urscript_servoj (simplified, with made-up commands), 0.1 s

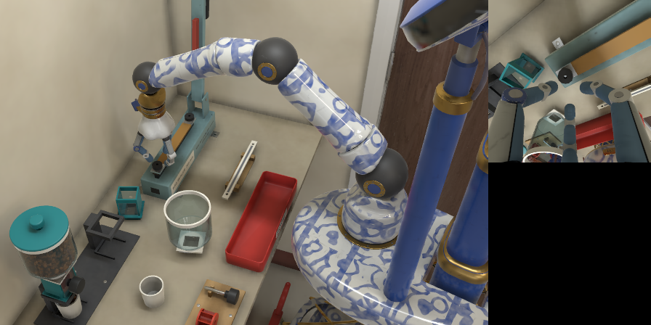R joints -5 44 6 74 -5 63 151, 612 86 922, -2 0 -100, -75 -66 1, 38, tips 0 -29 146, 22 13 146, -22 13 146. Torso joints 514. Base. Camera -165 931 2022, 37 -60 -71, -85 -52 -1
servoj([-0.0842, 0.7654, 0.1129, 1.2929, -0.0815, 1.1022, 2.6293])
rq_move(187)
set_thumb([0.000, -0.029, 0.146])
set_index([0.022, 0.013, 0.146])
set_middle([-0.022, 0.013, 0.146])
set_torso([0.514])
set_base([0.000, 0.000, 0.0000])

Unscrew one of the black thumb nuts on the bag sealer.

servoj([-0.0920, 0.7945, 0.1165, 1.2561, -0.0913, 1.0995, 2.7372])
rq_move(183)
set_thumb([0.000, -0.028, 0.146])
set_index([0.024, 0.014, 0.146])
set_middle([-0.024, 0.015, 0.146])
